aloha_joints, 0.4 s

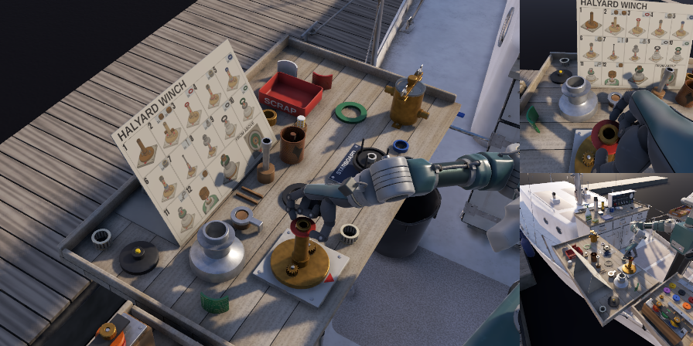R joints 65 52 -63 125 51 -67 87, 516 -35 135, 5 53 -85, 100 -8 1, 28, tips 16 18 107, 16 77 108, 6 45 64, -11 43 57, -22 42 52. Torso joints 662. Base. Camera 7 580 1094, 50 -49 -71, -69 -72 1
[1.133, 0.905, -1.091, 2.187, 0.894, -1.167, 1.510, 0.29, 0.016, 0.018, 0.107, 0.016, 0.077, 0.108, 0.006, 0.045, 0.064, -0.011, 0.043, 0.057, -0.022, 0.042, 0.052, 0.662, 0.000, 0.000, 0.000]

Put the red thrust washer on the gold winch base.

[1.083, 0.914, -1.102, 2.185, 0.848, -1.124, 1.515, 0.14, 0.017, 0.028, 0.105, 0.017, 0.067, 0.105, 0.006, 0.045, 0.063, -0.011, 0.043, 0.056, -0.021, 0.042, 0.052, 0.662, 0.000, 0.000, 0.000]
